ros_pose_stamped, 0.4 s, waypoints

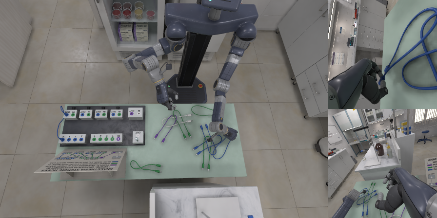R 510 -226 1151, 20 74 -65, 97 -26 0, 17, tips 17 25 107, 17 69 108, 6 44 74, -10 40 66, -22 39 60. L 593 186 779, -41 38 -83, -68 -74 0, 2, tips 18 -34 106, 18 -58 108, 6 -43 64, -10 -41 57, -22 -41 52. Base. Camera 852 -339 1963, -36 5 -93, 3 100 4
right_pose: {position: {x: 0.5101, y: -0.2255, z: 1.1506}, orientation: {x: -0.720, y: -0.552, z: -0.333, w: 0.256}}
right_gripper: {position: 0.0166}
right_thumb: {thumb_x: 0.0172, thumb_y: 0.0250, thumb_z: 0.1068}
right_index: {index_x: 0.0169, index_y: 0.0693, index_z: 0.1081}
right_middle: {middle_x: 0.0065, middle_y: 0.0438, middle_z: 0.0740}
right_ring: {ring_x: -0.0101, ring_y: 0.0400, ring_z: 0.0659}
right_little: {little_x: -0.0217, little_y: 0.0390, little_z: 0.0596}
left_pose: {position: {x: 0.5930, y: 0.1862, z: 0.7794}, orientation: {x: -0.891, y: 0.346, z: 0.272, w: 0.107}}
left_gripper: {position: 0.0021}
left_thumb: {thumb_x: 0.0179, thumb_y: -0.0336, thumb_z: 0.1064}
left_index: {index_x: 0.0182, index_y: -0.0580, index_z: 0.1082}
left_middle: {middle_x: 0.0065, middle_y: -0.0434, middle_z: 0.0639}
left_ring: {ring_x: -0.0097, ring_y: -0.0412, ring_z: 0.0572}
left_little: {little_x: -0.0216, little_y: -0.0410, little_z: 0.0519}
base: {forward: 0.0000, left: 0.0000, turn_left: 0.000}

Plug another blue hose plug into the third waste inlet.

right_pose: {position: {x: 0.5363, y: -0.1727, z: 1.0971}, orientation: {x: -0.719, y: -0.552, z: -0.334, w: 0.258}}
right_gripper: {position: 0.0165}
right_thumb: {thumb_x: 0.0164, thumb_y: 0.0250, thumb_z: 0.1068}
right_index: {index_x: 0.0167, index_y: 0.0693, index_z: 0.1080}
right_middle: {middle_x: 0.0065, middle_y: 0.0438, middle_z: 0.0741}
right_ring: {ring_x: -0.0102, ring_y: 0.0399, ring_z: 0.0659}
right_little: {little_x: -0.0216, little_y: 0.0389, little_z: 0.0596}
left_pose: {position: {x: 0.6087, y: 0.1978, z: 0.8536}, orientation: {x: -0.885, y: 0.414, z: 0.196, w: 0.089}}
left_gripper: {position: 0.0000}
left_thumb: {thumb_x: 0.0198, thumb_y: -0.0506, thumb_z: 0.0964}
left_index: {index_x: 0.0223, index_y: -0.0410, index_z: 0.0972}
left_middle: {middle_x: 0.0065, middle_y: -0.0444, middle_z: 0.0631}
left_ring: {ring_x: -0.0097, ring_y: -0.0422, ring_z: 0.0564}
left_little: {little_x: -0.0216, little_y: -0.0419, little_z: 0.0511}
base: {forward: 0.0000, left: -0.0002, turn_left: 0.000}
